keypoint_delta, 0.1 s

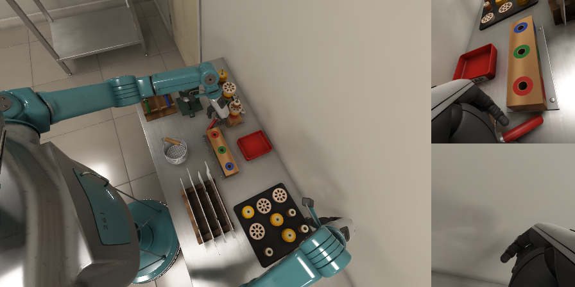R 332 626 50, -1 96 27, 100 0 2, 37, tips 15 11 124, 15 82 125, 6 44 74. L 31 780 465, -25 97 8, -82 -25 52, 15, tips 15 -26 124, 15 -69 126, 7 -44 74. Base. Camera 822, 4 91 41, 100 -5 0

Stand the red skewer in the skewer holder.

R500500500495500500504500500t500500500i500500500m500500500 L500515500500500500500500500t500500500i500499499m500500500 B500500500
